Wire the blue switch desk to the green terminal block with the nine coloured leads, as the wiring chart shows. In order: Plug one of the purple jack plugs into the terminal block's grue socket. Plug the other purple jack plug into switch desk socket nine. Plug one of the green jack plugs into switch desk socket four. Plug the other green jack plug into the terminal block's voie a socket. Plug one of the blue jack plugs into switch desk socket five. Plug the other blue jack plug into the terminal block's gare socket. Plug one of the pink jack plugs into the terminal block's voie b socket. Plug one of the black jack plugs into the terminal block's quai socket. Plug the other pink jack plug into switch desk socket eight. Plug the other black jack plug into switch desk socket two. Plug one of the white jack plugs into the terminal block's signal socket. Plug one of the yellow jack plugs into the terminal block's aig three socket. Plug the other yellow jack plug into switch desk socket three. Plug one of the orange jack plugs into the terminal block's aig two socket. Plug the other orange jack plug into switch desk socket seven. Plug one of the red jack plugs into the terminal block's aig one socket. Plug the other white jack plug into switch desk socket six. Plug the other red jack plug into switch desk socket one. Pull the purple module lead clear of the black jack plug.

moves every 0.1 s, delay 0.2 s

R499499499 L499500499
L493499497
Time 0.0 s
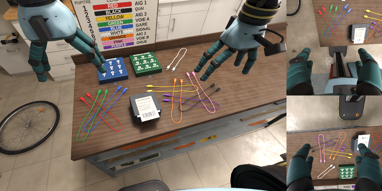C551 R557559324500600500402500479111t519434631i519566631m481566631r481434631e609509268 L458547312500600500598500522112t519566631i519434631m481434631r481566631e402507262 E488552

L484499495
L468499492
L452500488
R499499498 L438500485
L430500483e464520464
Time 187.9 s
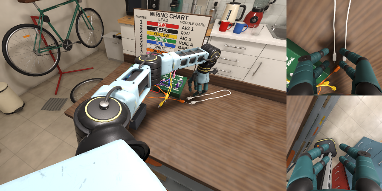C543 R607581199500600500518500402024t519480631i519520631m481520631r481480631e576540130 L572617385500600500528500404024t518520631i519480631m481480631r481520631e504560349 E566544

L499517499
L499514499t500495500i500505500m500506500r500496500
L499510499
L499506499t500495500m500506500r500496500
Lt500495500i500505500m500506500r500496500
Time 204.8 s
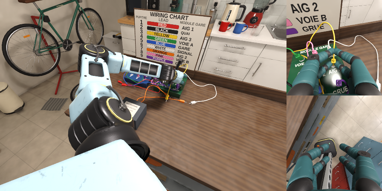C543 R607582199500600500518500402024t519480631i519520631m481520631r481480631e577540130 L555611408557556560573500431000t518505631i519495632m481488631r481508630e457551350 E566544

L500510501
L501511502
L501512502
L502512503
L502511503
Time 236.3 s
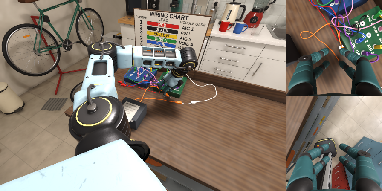C543 R607582199500600500518500402024t519480631i519520631m481520631r481480631e577540130 L529608380478592531581500558025t519520631i519479632m481480631r481520631e466551352 E566544

hold
hold
hold
L499500500
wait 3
L502490498
L508481496499499499500
L522478492494493495500
L536483489489486491500
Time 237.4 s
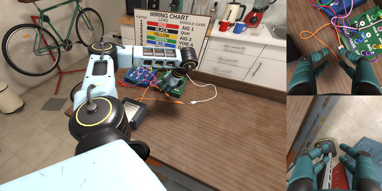C543 R607582199500600500518500402024t519480631i519520631m481520631r481480631e577540130 L529608380478593531582500558025t519520631i519479632m481480631r481520631e466551352 E566544

L545496486485480486500
L547510484483477483500
L540523486485479482500
L531531488488482485500
Re501501501 L520532492492489489500e507504500
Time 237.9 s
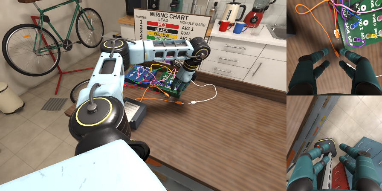C543 R607582199500600500519500402024t519480631i519520631m481520631r481480631e576540130 L544604375486598513568500573025t519520631i519479632m481480631r481520631e476549354 E566544

L511528495496494494500
L504519498
L501510499
L499504499
hold
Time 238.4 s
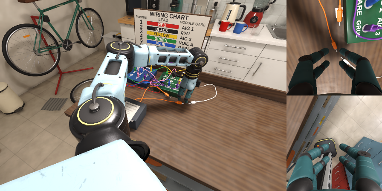C543 R607581199500600500518500402024t519480631i519520631m481520631r481480631e576540130 L553616371499600500555501583025t519520631i519479632m481480631r481520631e479551354 E566544

hold
hold
L499507499
L498514499
L498519499
L498520500
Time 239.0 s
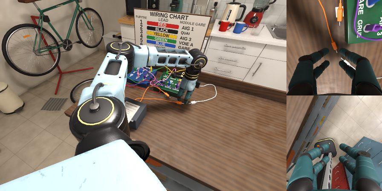C543 R607581199500600500518500402024t519480631i519520631m481520631r481480631e576540130 L553617371499600500555500583025t519520631i519479632m481480631r481520631e479551354 E566544

L499518499
L499514499t500495500i500506499m500505500r500495500
L499510499
L499506500t500495500i500506500m500505500r500495500
L499503500t500495500i500505500m500505500r500495500
